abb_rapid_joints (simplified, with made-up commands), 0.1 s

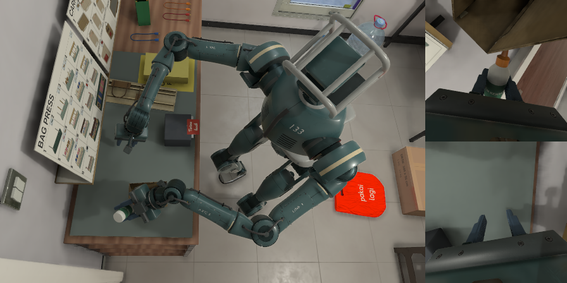R joints 89 42 -98 83 73 -74 -20, 588 -264 106, 28 -12 -95, 87 -39 31, 44. L joints 73 11 -73 69 26 -55 82, 705 -6 187, 82 -20 -53, -4 91 -41, 34. Torso joints 384. Base. Camera 654 249 1259, -29 -29 -91, -86 49 12
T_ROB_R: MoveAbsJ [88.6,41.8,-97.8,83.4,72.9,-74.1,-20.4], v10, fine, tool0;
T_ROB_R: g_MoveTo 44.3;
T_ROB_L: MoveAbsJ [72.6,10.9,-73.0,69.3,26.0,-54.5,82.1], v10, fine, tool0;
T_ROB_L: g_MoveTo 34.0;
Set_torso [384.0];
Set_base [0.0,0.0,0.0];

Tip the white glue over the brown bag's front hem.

T_ROB_L: MoveAbsJ [73.2,11.7,-72.2,68.4,27.6,-53.7,80.2], v80, fine, tool0;
T_ROB_L: g_MoveTo 29.5;
Set_base [0.0,-0.1,0.0];
